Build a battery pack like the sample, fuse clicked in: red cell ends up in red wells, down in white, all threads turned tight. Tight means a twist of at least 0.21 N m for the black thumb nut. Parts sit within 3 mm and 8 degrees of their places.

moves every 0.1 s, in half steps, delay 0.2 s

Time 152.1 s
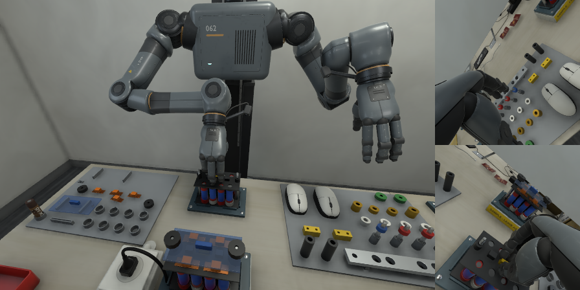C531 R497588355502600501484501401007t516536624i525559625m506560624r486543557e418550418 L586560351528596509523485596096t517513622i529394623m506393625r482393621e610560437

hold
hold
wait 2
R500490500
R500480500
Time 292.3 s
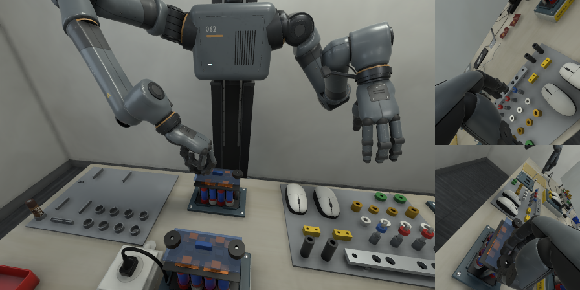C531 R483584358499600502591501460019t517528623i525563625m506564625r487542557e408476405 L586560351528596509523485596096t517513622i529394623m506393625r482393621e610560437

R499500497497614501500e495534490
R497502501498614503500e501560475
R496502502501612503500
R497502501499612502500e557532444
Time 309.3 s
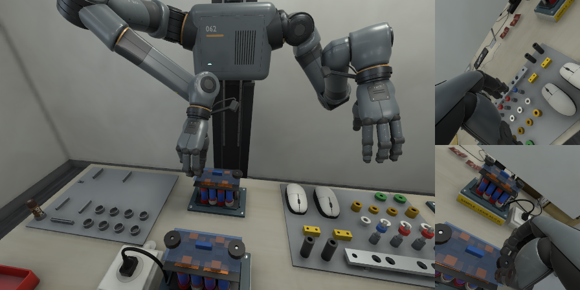C531 R483585357501600502447502415020t517527624i525563624m506563625r486542557e420488393 L586560351528596509522485596096t517513622i529394623m506393625r482393621e610560437

R497500501502552501500
R497500501499518502500t500516496
Rt500514497i500495499m500492497
Rt500515496m500491497
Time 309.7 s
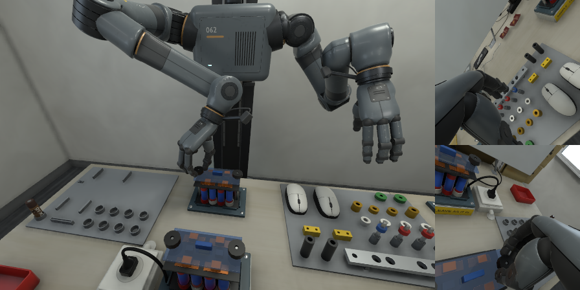C531 R483585357500600501416501446020t517527624i525563624m506563625r486542557e427492389 L586560351527596509523485596096t517513622i529394623m506393625r482393621e610561436

Rt500512497i500496499m500493497
Rt500504499i500499499m500498499
Rt500499500i500501500m500501500
Rt500499500i500502500m500501500
Rt500499500i500502500m500502500
Rt500498500i500503500m500503500
Rt500496500i500504500m500504500
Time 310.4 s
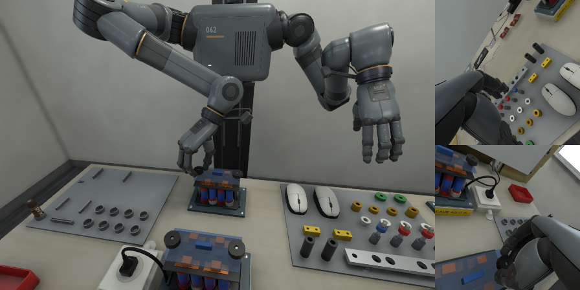C531 R483585357499600501416500446024t517525624i525565624m506564625r486542557e427492388 L586560351528596509523485596096t517513622i529394623m506393625r482393621e610561436

Ri500503500
Rt500498500m500503500r500500501
Rt500501500i500501501m500503500r500499505
Ri500502501r500498506
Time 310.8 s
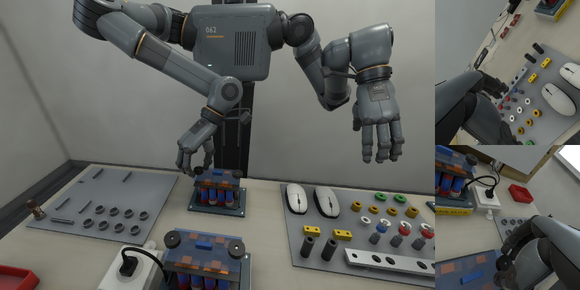C531 R482585357499600501416500446031t517521624i525568624m506569625r486542557e427492389 L586560351528596509523485596096t517513622i529394623m506393625r482393621e610561436

Rr500498507
Ri500501500r500499505
Rr500500504
R502498501501496498500
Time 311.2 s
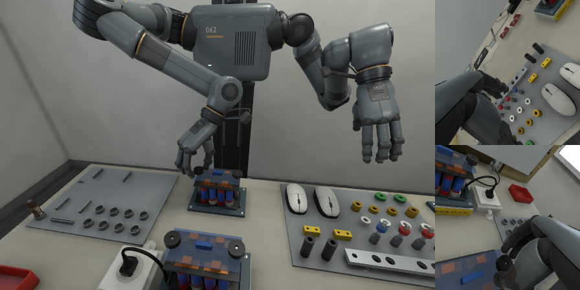C531 R482585357499600501416500446032t517522624i526570625m506571625r487540564e427492389 L586560351528596509523485596096t517513622i529394623m506393625r482393621e610561436

R502498501503478499500
R502500501500456500500
R500500500500426500500e462474524
R500500500501402498500
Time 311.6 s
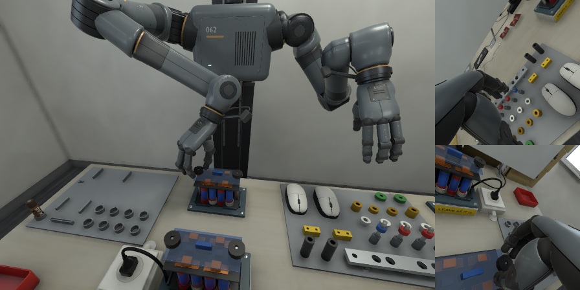C531 R483585357500600502427501432032t517522624i526570625m506571625r487541566e424491390 L586560351527596509523485596096t517513622i529394623m506393625r482393621e610561436

R501498503501392498500e435464550
R500500504499390497500
R501500503499388497500e439474559
R498502503501388498500e451484554
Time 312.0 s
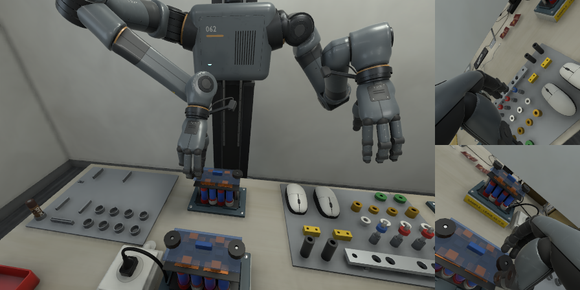C531 R483584357500600502495502400032t517522624i526570625m506571625r487541566e411484399 L586560351528596509523485596096t517513622i529394623m506393625r482393621e610560437

R499500502501388498500
R498498499499390497500
R498496499499390497500
R500498500501388498500
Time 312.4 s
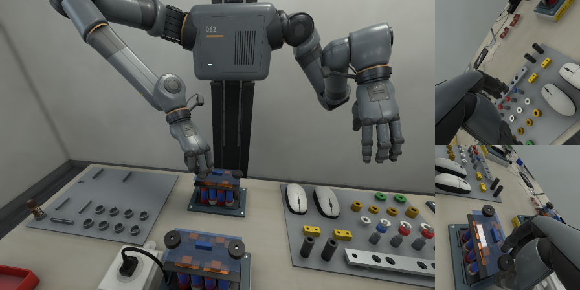C531 R483585358499600502571502430032t517522624i526570625m506571625r487541566e405479407 L585560351528596509523485596096t517513622i529394623m506393625r482393621e610560437

R499498497501390498500e557480455
R499498497501390498500e546516455
R498500499502388501500e533548457
R496500500502388501500e530564458
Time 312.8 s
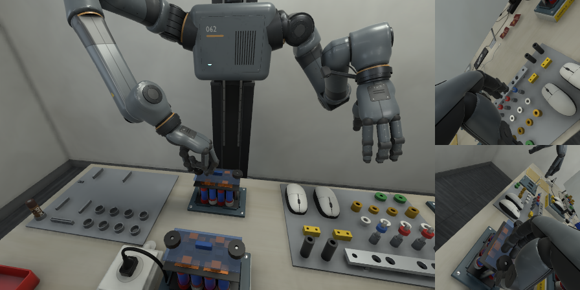C531 R483584358500600501600499506032t517522624i526570625m506571625r487541566e415475399 L586560351527596509523485596096t517513622i529394623m506393625r482393621e610560437

R494502499502390501500
R499500497502390501500
R504498498502390501500
R504498498502390501500
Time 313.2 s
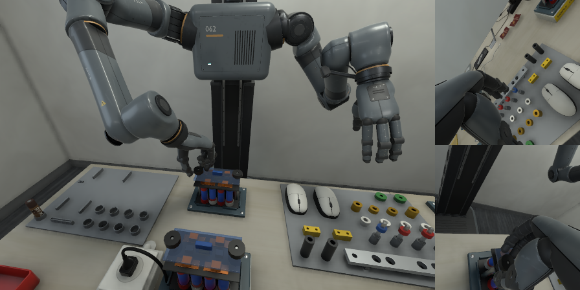C531 R481584358500600501562499579032t517522624i526570625m506571625r487541566e426485390 L585560351528596509523485596096t517513622i529394623m506393625r482393621e610560437

R502500497500390500500
R502500497500388500500
R503498499499388502500e573480488
R504498500499392502500
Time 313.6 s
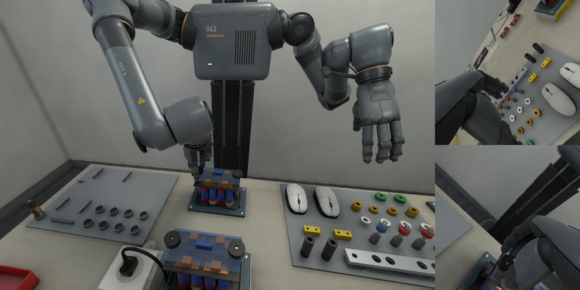C531 R481584358500600502483498598032t517522624i526570625m506571625r487541566e442487384 L586560351528596509523485596096t517513622i529394623m506393625r482393621e610560437

R504498500500400500500
R504498498500412500500
R501498498499448502500
R500500500499482502500
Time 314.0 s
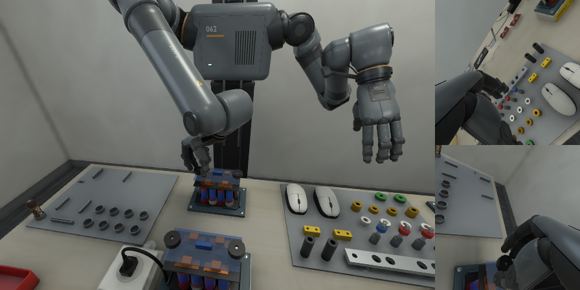C531 R482584357500600502420499560032t517522624i526570625m506571625r487541566e452481384 L586560351528596509523485596096t517513622i529394623m506393625r482393621e610560437

R500500500
hold
Rt500504500i500497500m500496500
R502500501t500506500i499494500m500494500
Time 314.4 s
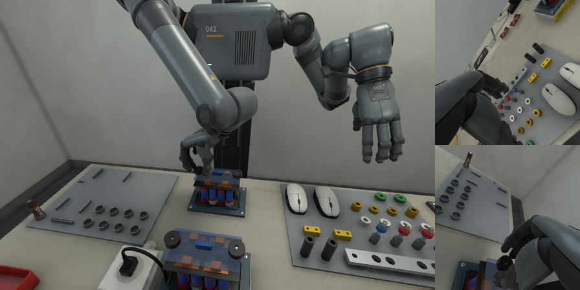C531 R481584357499600502415498553032t517522624i526570625m506571625r487541566e453480384 L586560351528596509523485596096t517513622i529394623m506393625r482393621e610560437

hold
R501500503t500500499i499494500m500494500
Ri499494500m500494500
Rt500510498i500495499m500496498
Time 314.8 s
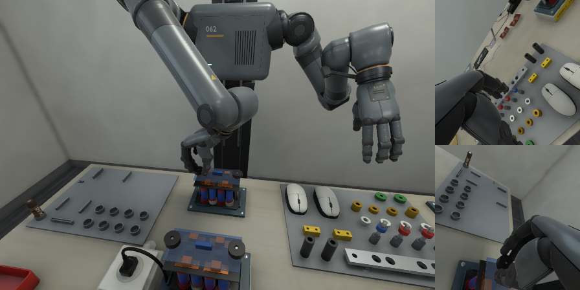C531 R482584357499600502416498553023t517525624i525565625m506565625r487541566e453480384 L586560351528596509523485596096t517513622i529394623m506393625r482393621e610560437

Rt502528492i499489496m500490495r500500498
R503500499t505543482i499482492m500484491r500500497
R500500500501502498500t506544479i498480491m500481490
R499500502501510498500t506543479i498478491m500479489r500500497
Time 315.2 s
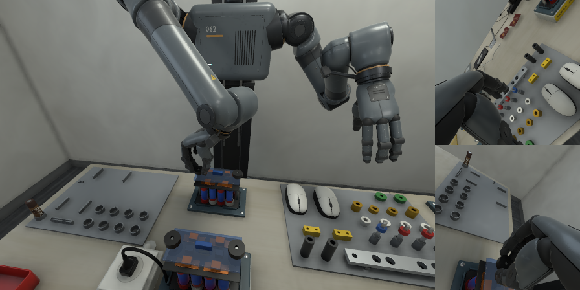C531 R482584357499600502416498553019t517528623i525563625m506564625r487541565e453480384 L586560351528596509523485596096t517513622i529394623m506393625r482393621e610560437

R499500502500522500500r500500497
R501500503500538500500m500478489e494510499
R501500503500548500500r500500497
R502500501500554500500
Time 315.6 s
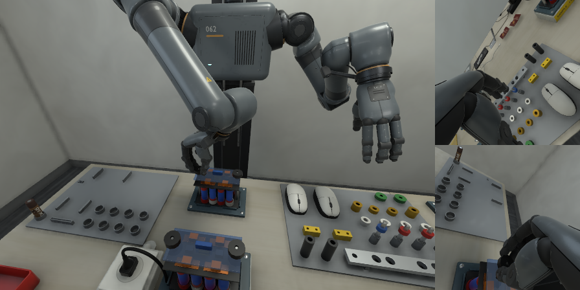C531 R482584357500600502426498567018t516529623i525562624m506564625r487541561e452481384 L586560351528596509523485596096t517513622i529394623m506393625r482393621e610560437

R502500501500554500500
R502500501500550500500r500501497
R502500501500542500500
R502500501500526500500
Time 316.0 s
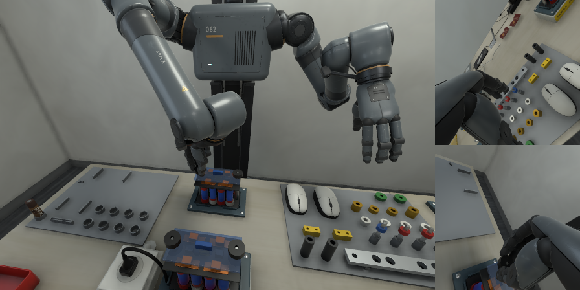C531 R482584357499600502457498590018t515529623i525561624m506564625r487541559e447485384 L585560351528596509523485596096t517513622i529394623m506393625r482393621e610560437

hold
Rt509543478r500501499
hold
hold
